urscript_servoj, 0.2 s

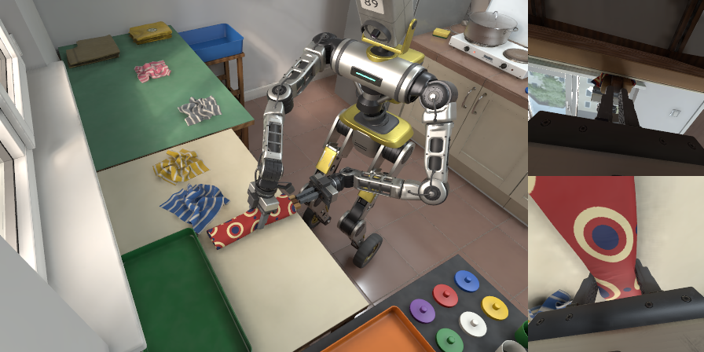R joints 77 -6 -92 36 69 -71 61, 607 -8 19, 25 -6 -97, 25 97 0, 54. L joints 22 30 -81 102 -70 -61 104, 438 37 20, 97 -25 0, 25 97 1, 10. Torso joints 375. Base. Camera 1061 494 919, -49 -50 -72, -72 70 0
servoj([1.3366, -0.0993, -1.6113, 0.6348, 1.2128, -1.2399, 1.0696]) # right
rq_move(130) # right
servoj([0.3896, 0.5234, -1.4127, 1.7816, -1.2174, -1.0642, 1.8187]) # left
rq_move(231) # left
set_torso([0.375])
set_base([0.000, 0.000, 0.0000])

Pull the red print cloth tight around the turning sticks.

servoj([1.3369, -0.0989, -1.6110, 0.6393, 1.2145, -1.2423, 1.0711]) # right
rq_move(133) # right
servoj([0.3987, 0.5154, -1.4065, 1.7678, -1.2086, -1.0531, 1.8195]) # left
